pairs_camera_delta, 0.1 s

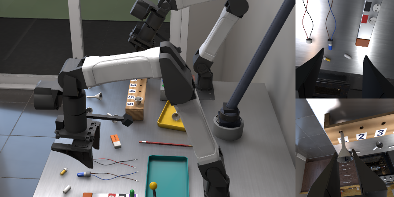R -18 -143 1663, -50 73 46, -4 51 -86, 29. L -144 151 1158, -4 83 55, -11 54 -83, 75. Camera 851, 1 -85 -52

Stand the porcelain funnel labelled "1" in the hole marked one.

R: position x=+0 y=-1 z=+2 grip=-3 | L: position x=+0 y=+0 z=+0
